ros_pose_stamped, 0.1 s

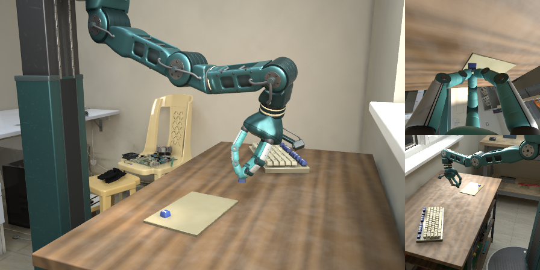R 494 -293 76, -46 -18 -87, -40 -83 38, 1, tips 0 -11 153, 10 6 153, -3 2 150. Base. Camera 477 -1101 319, -9 98 -19, 100 9 0
pose: {position: {x: 0.4943, y: -0.2929, z: 0.0759}, orientation: {x: 0.936, y: -0.246, z: -0.206, w: 0.149}}
gripper: {position: 0.0010}
thumb: {thumb_x: 0.0000, thumb_y: -0.0111, thumb_z: 0.1527}
index: {index_x: 0.0104, index_y: 0.0060, index_z: 0.1528}
middle: {middle_x: -0.0029, middle_y: 0.0017, middle_z: 0.1502}
base: {forward: 0.0000, left: 0.0000, turn_left: 0.000}

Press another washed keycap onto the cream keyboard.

pose: {position: {x: 0.5314, y: -0.2707, z: 0.0779}, orientation: {x: 0.959, y: -0.107, z: -0.168, w: 0.201}}
gripper: {position: 0.0000}
thumb: {thumb_x: 0.0000, thumb_y: -0.0018, thumb_z: 0.1480}
index: {index_x: -0.0013, index_y: -0.0008, index_z: 0.1460}
middle: {middle_x: 0.0043, middle_y: -0.0027, middle_z: 0.1452}
base: {forward: -0.0001, left: 0.0000, turn_left: 0.000}
